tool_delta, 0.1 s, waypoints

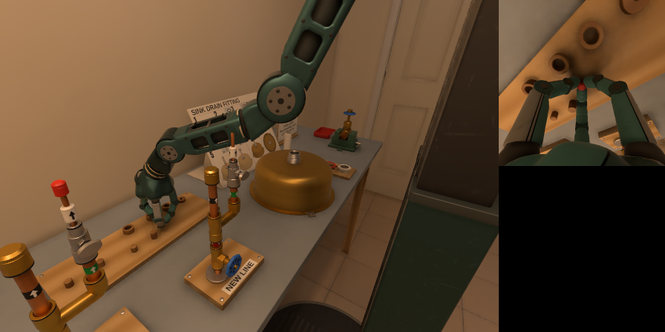R -240 443 552, 0 100 0, 97 0 -26, 7, tips 0 -12 151, 10 6 152, -10 6 151. Base. Camera 467, 0 44 90, 100 -1 0

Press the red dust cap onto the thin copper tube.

R500500440500500501497t500517490i478487484m521487485 B500500500
